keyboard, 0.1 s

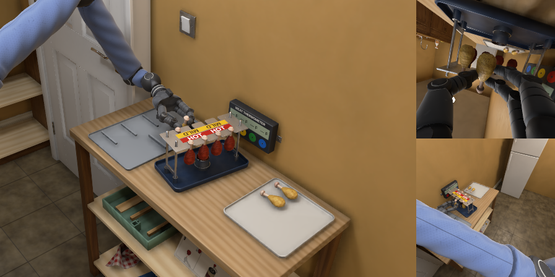R -23 969 1440, 52 15 -84, 82 20 54, 21, tips 0 -26 176, 15 25 177, -15 9 177. Base. Camera 1103, 4 58 81, 100 -6 0

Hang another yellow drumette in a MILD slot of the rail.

> x15
